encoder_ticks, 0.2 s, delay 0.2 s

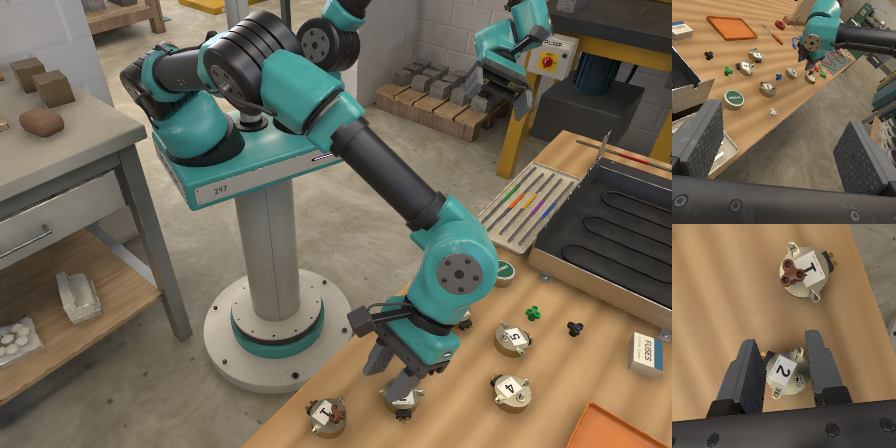R joints -13 67 64 -51 73 -55, 802 -164 878, 1 -49 -87, -100 -7 3, 36. L joints 26 16 123 93 55 53, 510 293 1043, 73 -66 -20, -56 -73 39, 94. Camera 1074 -411 1444, -66 40 -64, 52 85 0
1895,2805,2772,1467,2878,1422,36,2347,2235,3444,3107,2670,2647,94

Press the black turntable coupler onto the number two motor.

1817,2840,2767,1414,2772,1249,36,2347,2235,3444,3106,2671,2647,94
